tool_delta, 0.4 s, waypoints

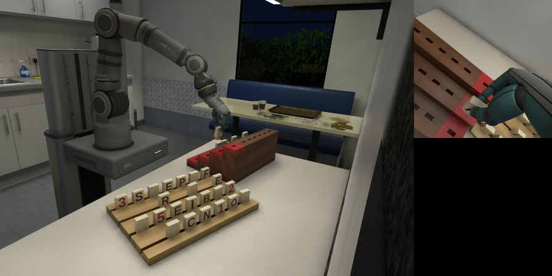R 52 255 859, -2 97 24, 74 18 -65, 3, tips 12 28 104, 13 49 105, 6 38 52. Base. Camera 1274, 1 32 95, 100 -4 0

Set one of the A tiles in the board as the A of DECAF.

R609466540480501497497t501507498i501494498m500499501 B500500500
